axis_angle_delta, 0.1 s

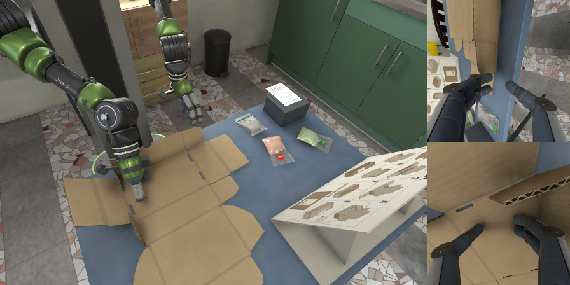R 461 -54 20, 1 6 -100, -95 30 1, 51, tips 0 -35 146, 12 32 147, -12 33 147. L 323 188 51, 72 -1 -69, -69 1 -72, 22, tips 0 20 145, 12 -19 147, -12 -19 147. Base. Camera 852 -83 640, -53 36 -77, 53 85 3

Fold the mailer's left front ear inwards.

right position: -0.1 -0.1 -1.1; rotation: 0.37 -0.90 -0.23 0.9; gripper: 5.1; thumb: 0.0 0.0 0.0; index: 0.0 0.0 0.3; middle: 0.0 -0.1 0.0
left position: 3.4 -0.1 -1.6; rotation: -0.09 1.00 -0.02 0.7; gripper: 2.3; thumb: 0.0 0.1 0.0; index: 0.0 -0.1 0.0; middle: 0.0 -0.1 0.0
base: 0.0 0.0 0.0
